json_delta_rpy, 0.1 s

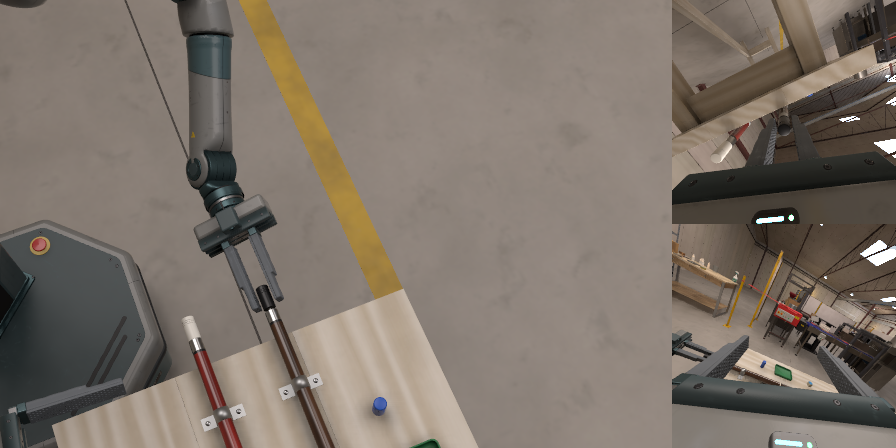R 548 -214 314, 74 67 -7, 65 -68 33, 128. L 577 102 17, 72 -70 0, 67 69 28, 29. Camera 845 -339 1444, -14 39 -91, 92 38 2

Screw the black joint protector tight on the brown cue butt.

{"left": {"position": {"x": -0.4, "y": 0.3, "z": -0.2}, "rotation": {"roll": 6.6, "pitch": -6.6, "yaw": -0.4}, "grip": 0.14}}
